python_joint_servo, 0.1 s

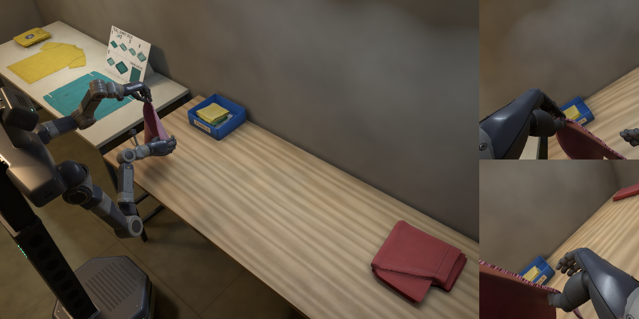R joints 30 26 -62 112 -25 -66 121, 577 -91 1037, 77 53 -35, 57 -82 0, 47, tips 15 16 124, 21 78 125, 4 78 126, -13 78 121, -28 80 109. L joints 5 78 -41 92 22 -95 45, 589 -1 1208, 40 -16 -90, -91 6 -41, 0, tips 15 -42 125, 20 -54 127, 3 -53 127, -12 -47 122, -28 -49 109. Torso joints 575. Base. Camera -231 -1402 2305, 50 51 -69, 67 -74 -6
right.servo_j([0.527, 0.447, -1.074, 1.961, -0.428, -1.160, 2.105])
right.gripper.move(0.047)
right.move_thumb(0.015, 0.016, 0.124)
right.move_index(0.021, 0.078, 0.125)
right.move_middle(0.004, 0.078, 0.126)
right.move_ring(-0.013, 0.078, 0.121)
right.move_little(-0.028, 0.080, 0.109)
left.servo_j([0.088, 1.367, -0.719, 1.607, 0.380, -1.664, 0.792])
left.gripper.move(0.000)
left.move_thumb(0.015, -0.042, 0.125)
left.move_index(0.020, -0.054, 0.127)
left.move_middle(0.003, -0.053, 0.127)
left.move_ring(-0.012, -0.047, 0.122)
left.move_little(-0.028, -0.049, 0.109)
torso.move(0.575)
base.move(0.000, 0.000, 0.000)

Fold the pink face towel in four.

right.servo_j([0.520, 0.419, -1.079, 1.952, -0.473, -1.152, 2.133])
right.gripper.move(0.035)
right.move_thumb(0.015, 0.022, 0.124)
right.move_index(0.021, 0.073, 0.125)
right.move_middle(0.004, 0.072, 0.126)
right.move_ring(-0.013, 0.073, 0.121)
right.move_little(-0.028, 0.075, 0.109)
left.servo_j([0.088, 1.368, -0.719, 1.607, 0.380, -1.665, 0.792])
left.move_thumb(0.019, -0.075, 0.109)
left.move_index(0.019, -0.033, 0.117)
left.move_middle(0.005, -0.042, 0.121)
